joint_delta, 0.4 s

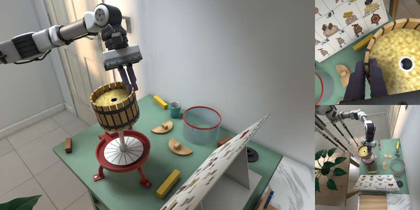R joints -13 95 71 62 76 81 37, 864 -305 337, 7 -55 -83, -100 -6 -4, 9. Torso joints 646. Base. Camera 701 -851 646, 34 76 -55, 90 -43 -2

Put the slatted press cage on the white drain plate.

R519481504452481519513491
